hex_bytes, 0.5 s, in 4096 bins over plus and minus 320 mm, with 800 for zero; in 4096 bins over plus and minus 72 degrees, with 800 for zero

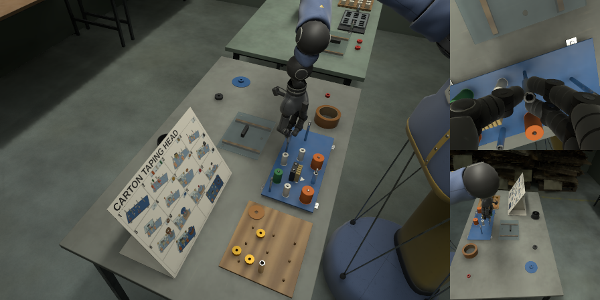R 235 767 822, 5 100 3, 71 -5 70, 1, tips 0 -12 177, 15 11 178, -15 11 178. Base. Camera 903, 0 73 69, 100 0 0

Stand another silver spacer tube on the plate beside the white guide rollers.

8057EE93E800800800FF3800800800800800800800800800800800800
